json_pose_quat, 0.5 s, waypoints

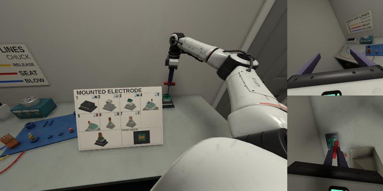R 455 -582 1078, 0 0 -100, -58 81 -1, 15. L 399 490 1341, 94 21 -27, 11 -93 -34, 128. Base. Head -42 34. Camera 136 -59 1374, 62 -55 -56, -67 -74 0
{"right": {"position": [0.455, -0.582, 1.078], "rotation": [0.001, -0.307, 0.952, -0.003], "gripper": 0.015}, "left": {"position": [0.399, 0.490, 1.341], "rotation": [0.173, -0.793, 0.057, -0.581], "gripper": 0.128}, "base": [0.000, 0.000, 0.000], "head": [-0.732, 0.593]}

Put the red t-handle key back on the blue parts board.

{"right": {"position": [0.455, -0.582, 1.094], "rotation": [0.001, -0.373, 0.928, -0.001], "gripper": 0.000}, "head": [-0.730, 0.593]}
